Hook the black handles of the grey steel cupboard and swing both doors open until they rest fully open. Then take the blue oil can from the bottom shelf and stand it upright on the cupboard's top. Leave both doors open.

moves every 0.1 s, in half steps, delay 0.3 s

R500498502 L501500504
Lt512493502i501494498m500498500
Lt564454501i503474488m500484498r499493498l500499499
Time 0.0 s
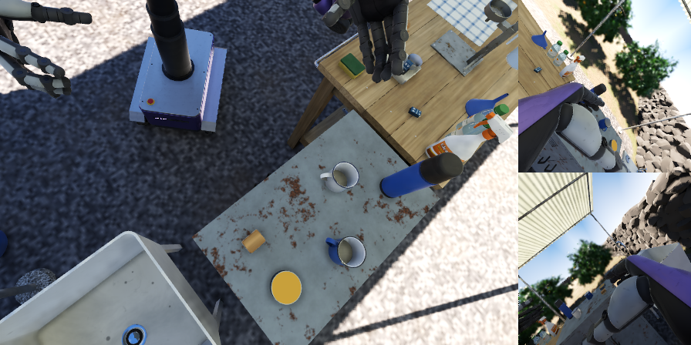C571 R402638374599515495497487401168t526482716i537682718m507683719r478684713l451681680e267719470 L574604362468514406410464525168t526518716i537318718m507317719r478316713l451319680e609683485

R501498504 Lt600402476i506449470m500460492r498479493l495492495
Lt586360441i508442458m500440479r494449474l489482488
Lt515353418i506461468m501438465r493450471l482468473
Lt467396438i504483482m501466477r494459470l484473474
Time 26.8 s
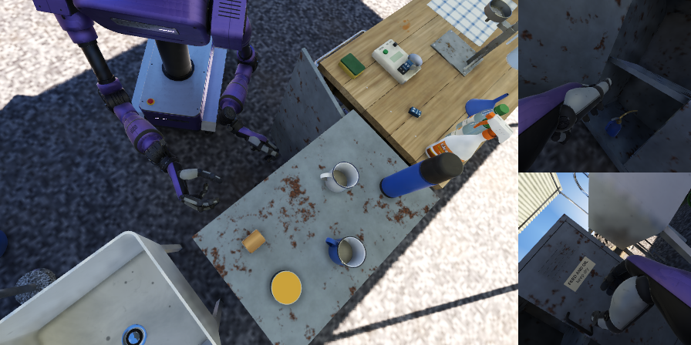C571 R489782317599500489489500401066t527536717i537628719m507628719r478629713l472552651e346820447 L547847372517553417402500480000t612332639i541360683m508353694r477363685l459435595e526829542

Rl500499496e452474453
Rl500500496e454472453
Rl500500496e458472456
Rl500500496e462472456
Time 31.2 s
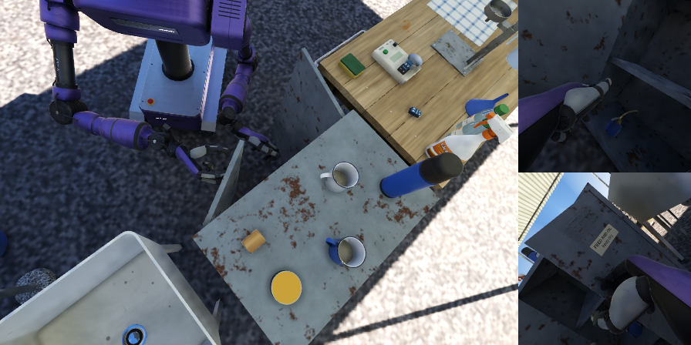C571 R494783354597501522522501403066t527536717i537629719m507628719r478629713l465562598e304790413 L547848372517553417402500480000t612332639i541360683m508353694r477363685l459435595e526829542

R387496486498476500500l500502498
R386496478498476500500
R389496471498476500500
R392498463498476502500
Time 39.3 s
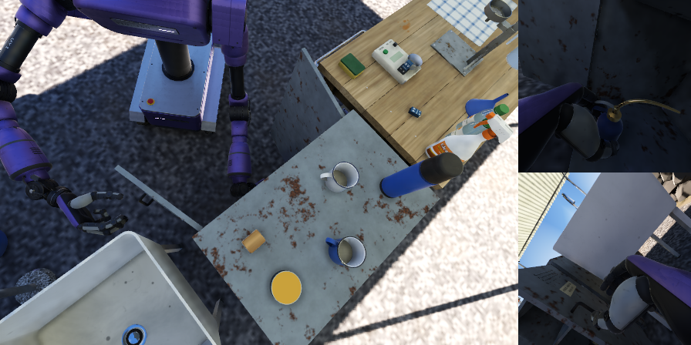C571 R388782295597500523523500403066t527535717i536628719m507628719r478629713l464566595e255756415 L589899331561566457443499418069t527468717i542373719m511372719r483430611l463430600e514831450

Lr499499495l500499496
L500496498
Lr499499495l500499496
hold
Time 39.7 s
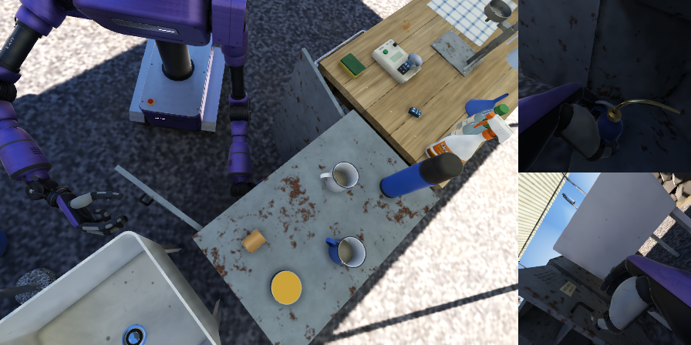C571 R388782295597500523523500403066t527535717i536628719m507628719r478629713l464566595e255756415 L589899331561566457443499418069t526468718i541373719m511372719r483429606l463429595e515831450

Lr500498497l500499497
hold
L497484504r500497499
L495464505
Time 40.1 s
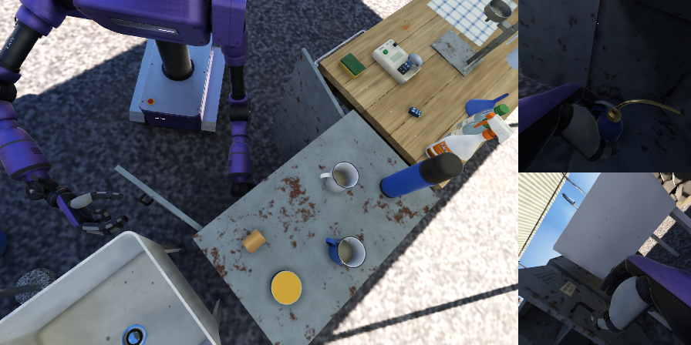C571 R388782295597500523523500403066t527535717i536628719m507628719r478629713l464566595e255756415 L590899331561566457443499418069t526468718i541373719m511372719r482428600l462428590e515830450

L486440514500504500500e505508521
L472422524500510500500e508516545
L454428542500518498500e507524580
L438442554499526496500e506528604
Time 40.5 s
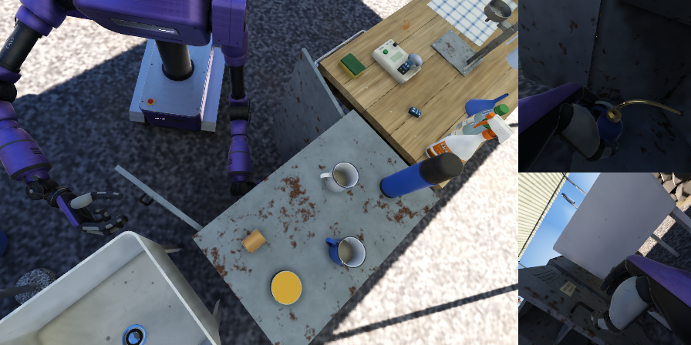C571 R388782295597500524524500403066t527535717i536628719m507628719r478629713l464566595e255756415 L588892332560567456442499419069t526468718i541373719m511372719r483425598l461427589e515832453

L427456563499530496500e510526618
L425458564497532495500e514518619
L425458562497532495500e518510616
L425460562499532496500e522502608
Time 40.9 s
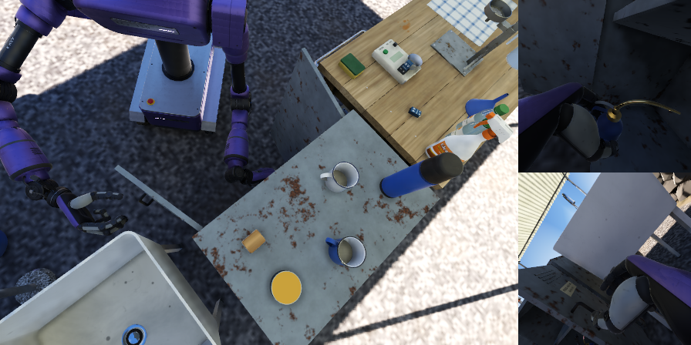C571 R388783295597500524524500403066t527535717i536628719m507628719r478629713l464566595e255756415 L575879342550568446428499431069t526468718i541373719m511372719r483425598l461427589e517838476

L427462561499532496500e525496600
L434462556498530498500e528492591
L445470545498524498500t504466493r499499499
L459478533498518498500
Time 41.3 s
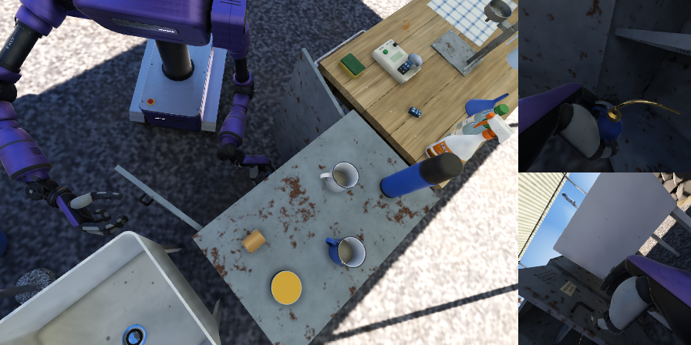C571 R388782295597500524524500403066t527535717i536628719m507628719r478629713l464566595e255756415 L557871355536567435413499451069t526468718i541373719m511372719r483425598l461427589e523838501

L477486519498510500500
L491492509498504500500
hold
hold
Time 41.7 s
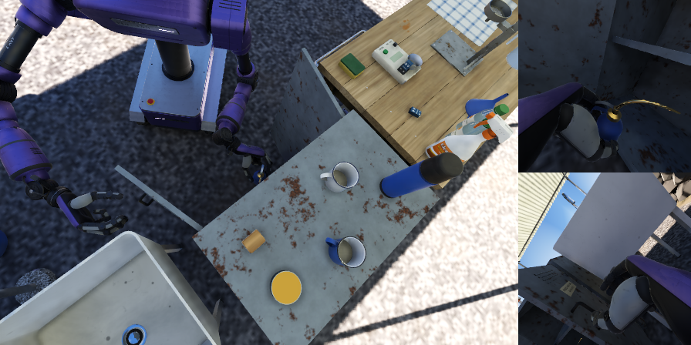C571 R388782295597500524524500403066t527535717i536628719m507628719r478629713l464566595e255756415 L548866362527567430407499464069t526468718i541373719m511372719r482425598l461427589e527836514

hold
hold
hold
L500498500
hold
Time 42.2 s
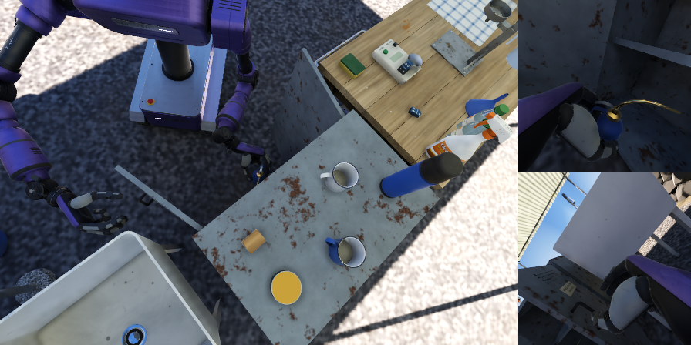C571 R388782295597500523523500403066t527535717i536628719m507628719r478629713l464566595e255756415 L548866362527566430407499464069t526468718i541373719m511372719r482425598l461427589e527836515

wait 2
R500496502
R500490502e517500490 L500490500
R500482502e519492491 L500484498e482494496
R500472502e523486493 L500474498e470488498
R500468502e525480493 L500470500e468482500
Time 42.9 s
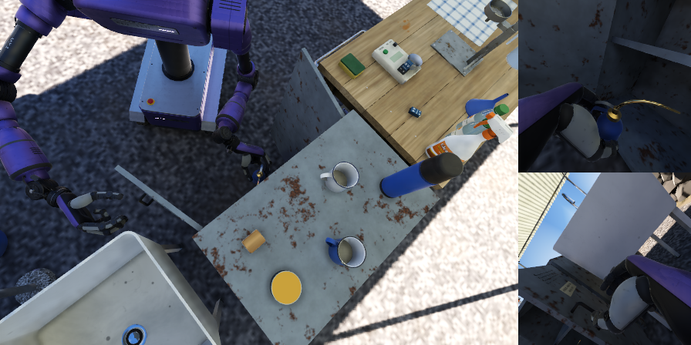C571 R388782295597500523523500403066t527535717i536628719m507628719r478629713l464566595e255756415 L548866362527566430407499464069t526468718i541373719m511372719r482425598l461427589e527836514

R500466502e527474494 L500466502e472476498
R502458502e529468496 L500460502498500500500e474468498
R502452502e531462496 L500452502e472464496
R502448502498500502500e529458496 L500446502e473464494
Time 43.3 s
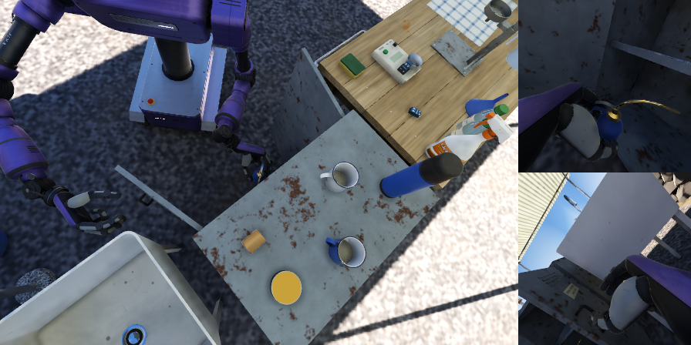C571 R388776295597500523523499403066t527535717i536628719m507628719r478629713l464566595e256749416 L548860361526566430407499464069t526468718i541373719m511372719r482425598l461427589e522832515

R500446502e527458496 L500444500e473464490
R500450502e529460496 L500448502e477464491
R500452502e529462496 L498452502e479462491
R499458504e531466496 L500456502e481462491
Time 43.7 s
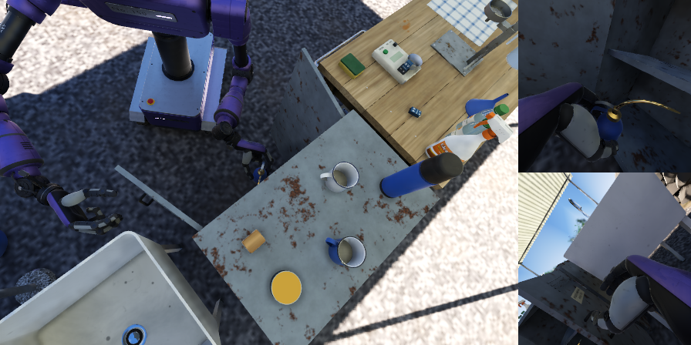C571 R388765295597500524524499403066t527535717i536628719m507628719r478629713l464566595e258739417 L548849361526566429406499465069t526468718i541373719m511372719r482425598l461427589e517824517

R501456504e533466496 L500454500e483462490
R500454502e533466494 L500454502e483460490
R502458502e535466495 L500458502e485460492
R502458502e535466495 L500456502e485460490
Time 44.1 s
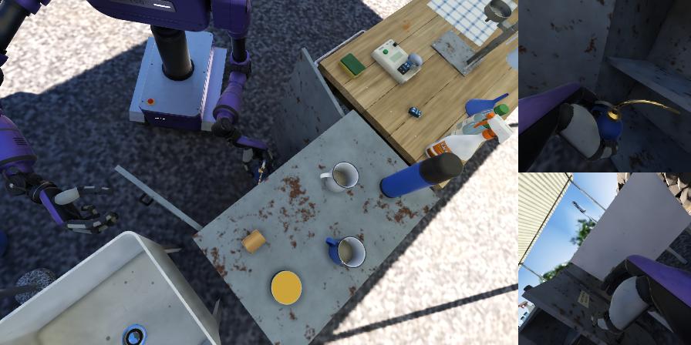C571 R388757295597500524524499403066t527535717i536628719m507628719r478629713l464566595e260732418 L548841361526566429407499464069t526468718i541373719m511372719r482425598l461427589e514818517

R500456502e535466495 L500456502e485460490
R500452502e535464495 L500452502e485460490
R500456502e535466495 L500456502e487460490
R502458502e537466495 L500458502e487460488
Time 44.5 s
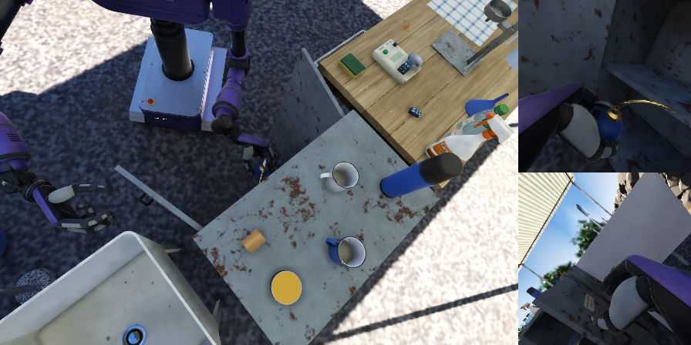C571 R388746295597500524524499403066t527535717i536628719m507628719r478629713l464566595e263720419 L547831360526566429407499464069t526468718i541373719m511372719r482425598l461427589e511807518

R501460504e537468493 L500458502e487460488
R500458502e539468493 L500456502e486460488
R500454502e537466493 L500452502e486460488
R499456504e539466493 L500456502e487460488
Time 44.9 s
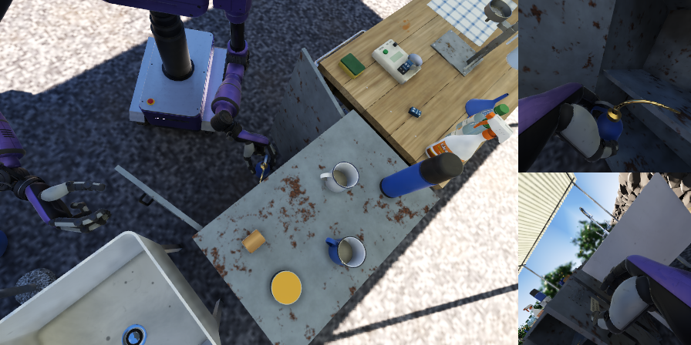C571 R388738295597500524524499403066t527535717i536628719m507628719r478629713l464566595e265711420 L548822361526566429407499464069t526468718i541373719m511372719r482425598l461427589e509799518

R501458504e539466493 L501456504e487460488
R500458502e539468493 L500456502e487460488
R502456502e542468492 L500454502e488460486
R499458504e542468492 L500458502e486460486
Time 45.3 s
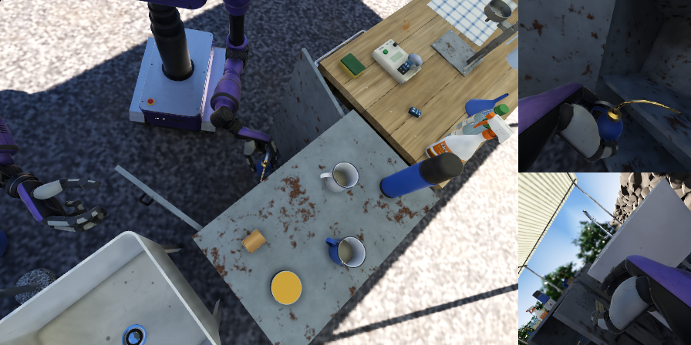C571 R388729295597500524524499403066t527535717i536628719m507628719r478629713l464566595e268702421 L548814361526566429407499464069t526468718i541373719m511372719r482425598l461427589e507790519

R499460504e541470494 L499460504e488460486
R499460504e544470492 L500458502e488460486
R502458502e545470492 L500458502e488458486
R502456502e545468492 L500456502e488458486
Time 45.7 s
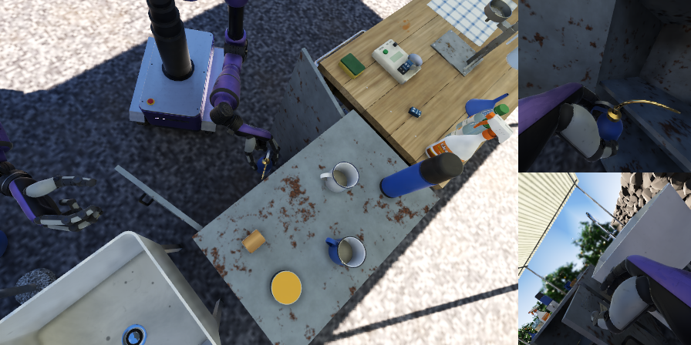C571 R388721295597500524524499403066t527535717i536628719m507628719r478629713l464566595e270693422 L548805361526566429407499464069t526468718i541373719m511372719r482425598l461427589e504781519

R501458504e546468490 L499456504e488458486
R499458504e546468490 L499454504t505466493e488458484
R499458504e546468490 L499456504e486458484
R499456504e548468490 L500458502e486458484
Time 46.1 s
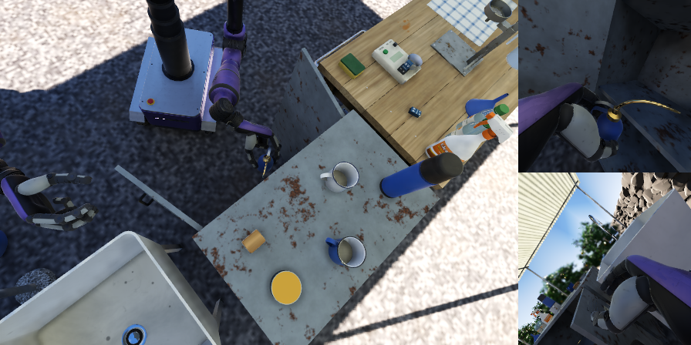C571 R388713295597500524524499403066t527535717i536628719m507628719r478629713l464566595e272687423 L548798361526566429407499464069t526468718i541373719m511372719r482425598l461427589e503775519

R499458504e550470491 L500458502e488458484
R501460504e550470491 L500458502e488458484
R501460504e552470489 L499458504e486458484
R501458504e552470489 L499456504e486458484
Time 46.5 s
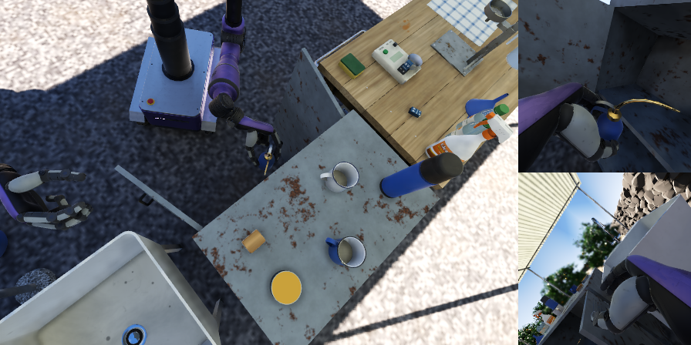C571 R388704295597500524524499403066t527535717i536628719m507628719r478629713l464566595e275676424 L548788361526566429407499464069t527468718i541373719m511373719r482425598l461427589e500763520

R499458504502500500500e552468489 L499454504500498500500e484458482
R501458506e552470489 L500456502e484458482
R499456504e554470489 L500456502e482456481
R499458504e556470488 L502458502e482456483
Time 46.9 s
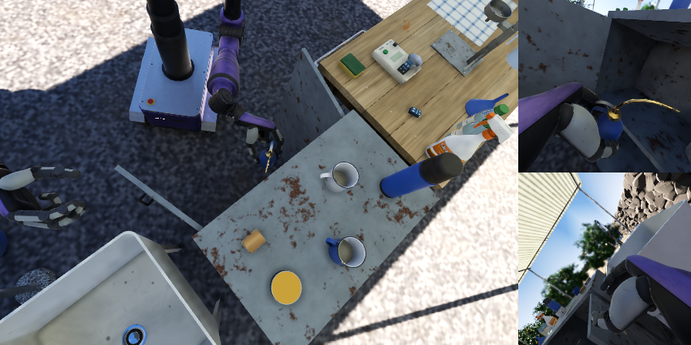C571 R388696295597500524524499403066t527535717i536628719m507628719r478629713l464566595e277668425 L548780361526566429407499464069t527468718i541373719m511373719r482425598l461427589e498755520

R501464504e560470486 L499462504e484456486
R501472506e564476487 L499472504e484458486
R501478506e562486486 L499478504e484468486
R499484506e556494486 L499482504500500500500e482480483
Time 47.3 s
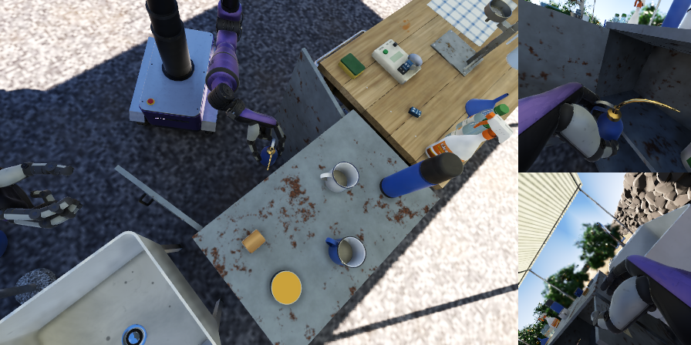C571 R388688295597500524524500403066t527535717i536628719m507628719r478629713l464566595e279662425 L548772361527566430407499464069t528468718i541373719m511373719r482425598l461427589e495748520

R501492504 L499488504t502466493e484492482
R499494504 Le489498480
hold
L500494502
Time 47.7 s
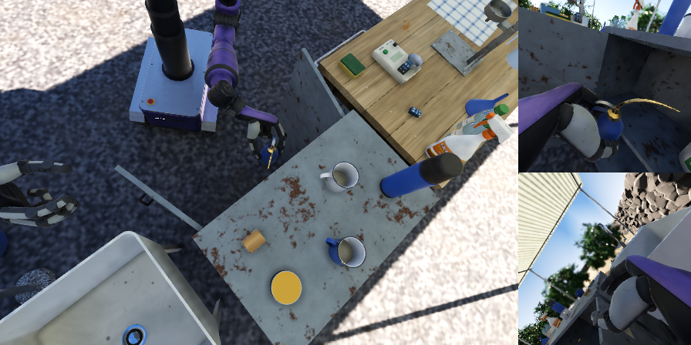C571 R388685295597501524524500403066t527535717i536628719m507628719r478629713l464566595e281656426 L548769362526566430407499464069t528468718i541373719m511373719r482425598l461427589e492741521

hold
hold
L491478491500504500500e528502476
L481458479500510500500e559504466
L473434464500514500500e592502450
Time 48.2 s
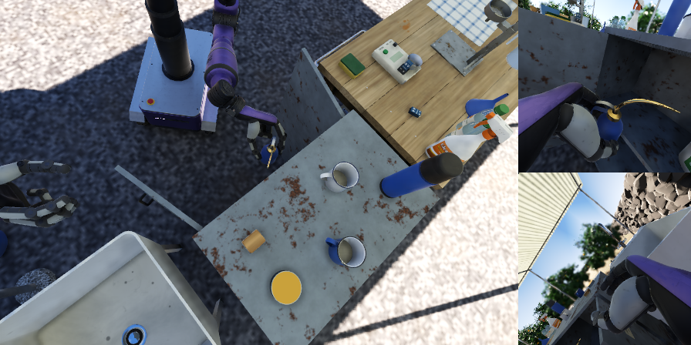C571 R388685295597500524524500403066t527535717i536628719m507628719r478629713l464566595e281656426 L548769362526566430407499464069t527468718i541373719m511373719r482425598l461427589e490740521

L464420455500518500500e618496433
L460408450500522500500e632486417
L458406450502524502500e628478409
L460404450502524502500e587476413
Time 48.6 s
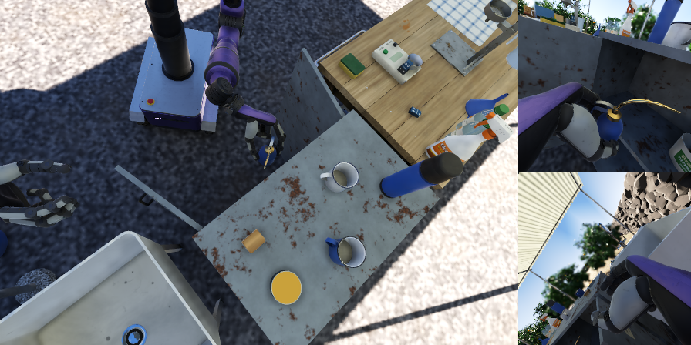C571 R388685295597500524524500403066t527535717i536628719m507628719r478629713l464566595e281656426 L544762357523566428405499469069t526468718i541373719m511373719r482425598l461427589e501741518

L462402452502522502500e539480421
L462396456500520502500e512484425
L465392461500518502500
L468392465498518502500
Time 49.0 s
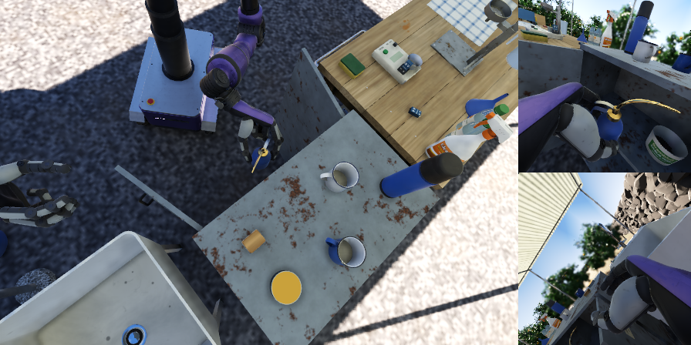C571 R388685295597500524524500403066t527535717i536628719m507628719r478629713l464566595e281656426 L533741345512566426401500483069t526468718i541373719m511373719r482425598l461427589e525737500

L470390470498516500500
L471388474498512500500e493474416
L475386476498510500500e492470412
L481386475496508499500e471472415
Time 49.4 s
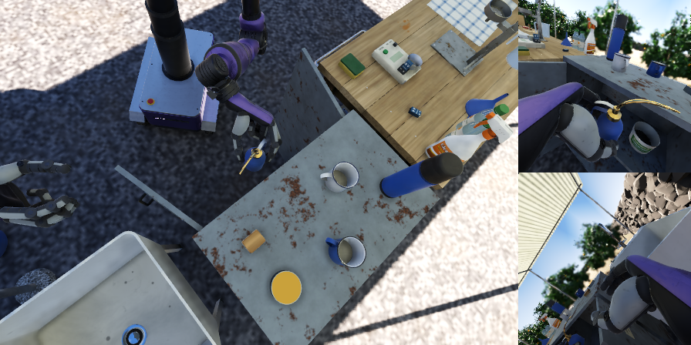C571 R388685295597500524524500403066t527535717i536628719m507628719r478629713l464566595e281656426 L526722337504567426400499494069t526468718i541373719m511373719r482425598l461427589e525735489

L486388472496506499500e464470412
L495394461498506502500e476460408
L507402447498506500500
R501496504 L526420429498506500500
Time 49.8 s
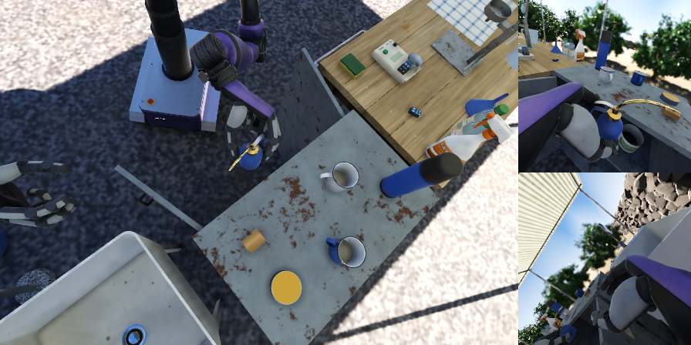C571 R388685295597500524524500403066t527535717i536628719m507628719r478629713l464566595e281656426 L520696331498567426400499502069t526468718i541373719m511373719r482425598l461427589e520728468

L538440416496506499500
L551464408496506499500
L557484407494504499500e526462457
L563494408e511470465
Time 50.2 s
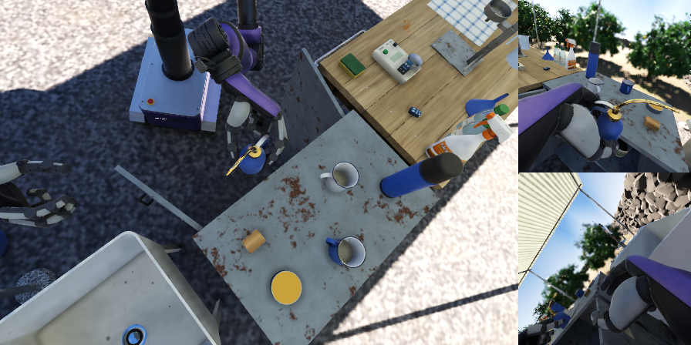C571 R388685295597500523523500403066t527535717i536628719m507628719r478629713l464566595e281656426 L523678318495568427400499506069t526468718i541373719m511373719r482425598l461427589e520717449

L563502412492502499500e482478469
L551524426494502499500e480490483
L538546445
L524556471
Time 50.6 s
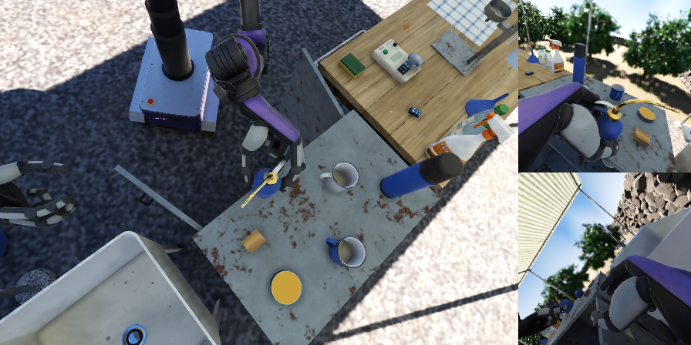C571 R388685295597501523523500403066t527535717i536628719m507628719r478629713l464566595e281656426 L533675299493568427400499509069t526468718i541373719m511373719r482425598l461427589e523710442

L511548491
L501526504494498499500
L499508506
hold
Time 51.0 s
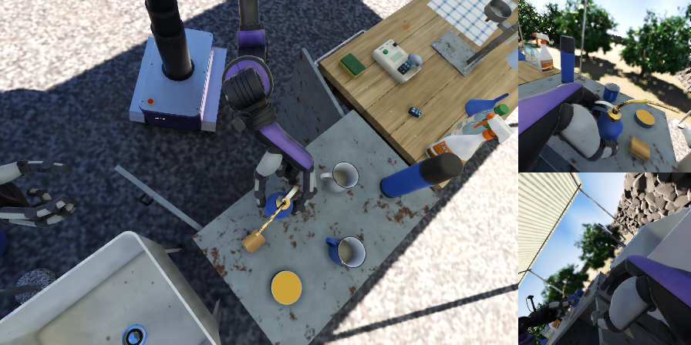C571 R388685295597500523523500403066t527535717i536628719m507628719r478629713l464566595e281656426 L541684285491568427401499511069t526468718i541373719m511373719r482425598l461427589e522710441

hold
hold
hold
L501496506
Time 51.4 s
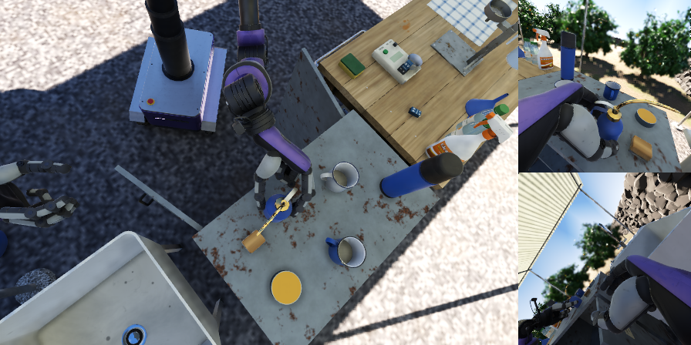C571 R388685295597500524524500403066t527535717i536628719m507628719r478629713l464566595e281656426 L541687285491566426401499511069t526468718i541373719m511373719r482425598l461427589e522712443

hold
hold
hold
hold
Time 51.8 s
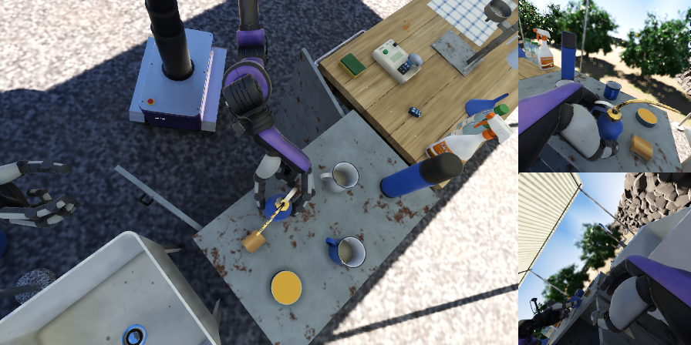C571 R388685295597500524524500403066t527535717i536628719m507628719r478629713l464566595e281656426 L541687286492566426401499511069t526468718i541373719m511373719r482425598l461427589e522712443

L501500504
L501504504
L499508504
L500506502
L500506502
L499506504
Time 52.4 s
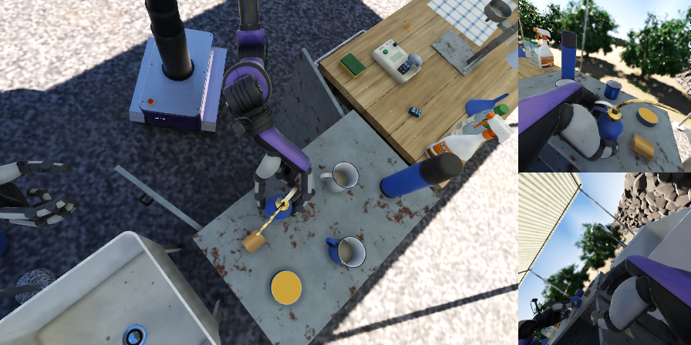C571 R388685295597500524524500403066t527535717i536628719m507628719r478629713l464566595e281656426 L541689286492566426401499511069t526468718i541373719m511373719r482425598l461427589e522712444

L499508504
L499496504
hold
hold
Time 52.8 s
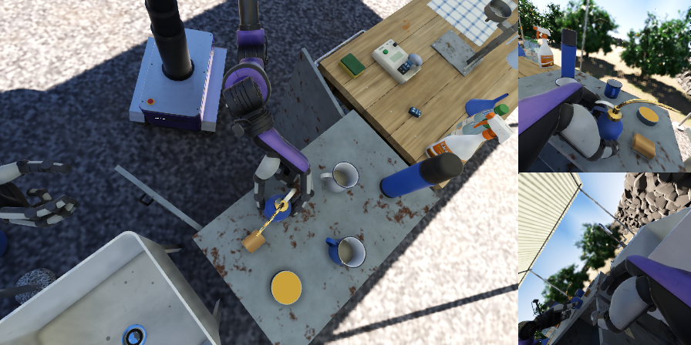C571 R388685295597500524524500403066t527535717i536628719m507628719r478629713l464566595e281656426 L541690286492566425401499511069t527468718i541373719m511373719r482425598l461427589e522713445

hold
L502496502
hold
L502498502t502469494i498515498m500513497
Lt501486498i499507499m500506499
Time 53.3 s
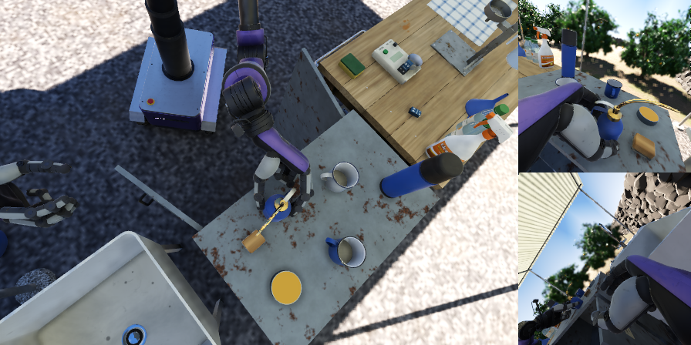C571 R388685295597500524524500403066t527535717i536628719m507628719r478629713l464566595e281656426 L541690286492566426401499511069t527468718i541373719m511373719r482425598l461427589e522713445

L501496504t500501500i500499500m500499500l500500501
Lt500502500i500498500m500499500l500500501
L501496506t500502500i500497500m500497500l501500500
Lt500503500i500496500m500496500l501500500
L499496506t500508500i500490500m500490500r500501503l501501503
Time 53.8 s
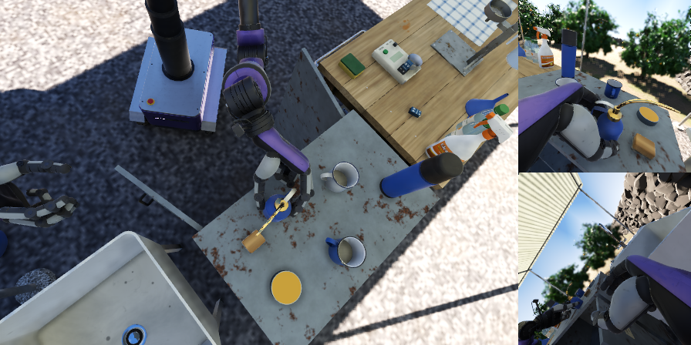C571 R388685295597500524524500403066t527535717i536628719m507628719r478629713l464566595e281656426 L541690286492566426401499511072t527470718i541372719m511372719r482425598l461427589e522713445

L501494510t500515500i500483500m500483500r500501507l501503508
L502492516t500520500i500477500m500477500r501502506l500502505
L504486527t500516500i500481500m500481500r501503510l501502508
L503482535r501503508l501502507
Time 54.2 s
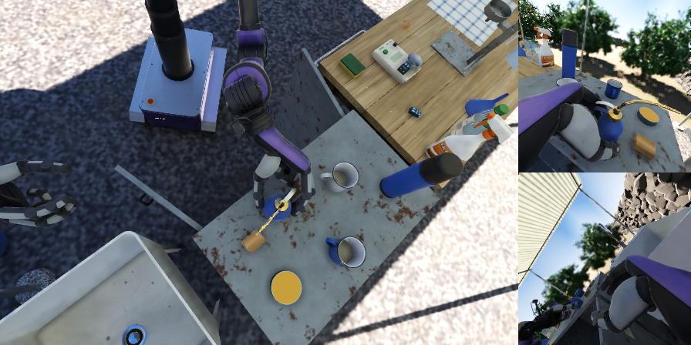C571 R388685295597500524524500403066t527535717i536628719m507628719r478629713l464566595e281656426 L541689287492566426401499511082t527474718i541366720m511366719r482425599l461427590e522713445

R501496506 L504478545r499499506l502501507
L505474555r499500504l501501504
L507468564
L509466568r500501502
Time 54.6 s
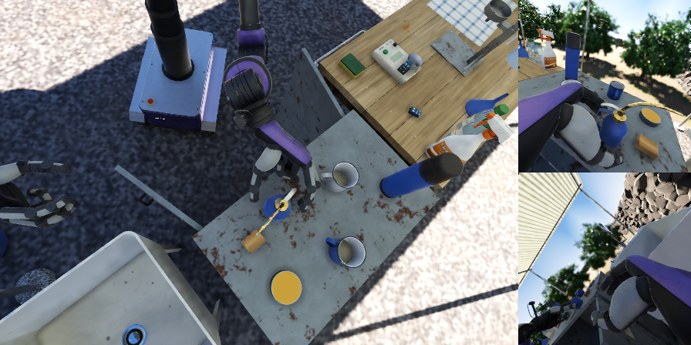C571 R388685295597500524524500403066t527535717i536628719m507628719r478629713l464566595e281656426 L542687292492566425401499510126t527494718i541342720m511342719r483429610l462431600e523715447

L508468562r500501502l501500501
L505474555
L504480545
L503482535e492500497
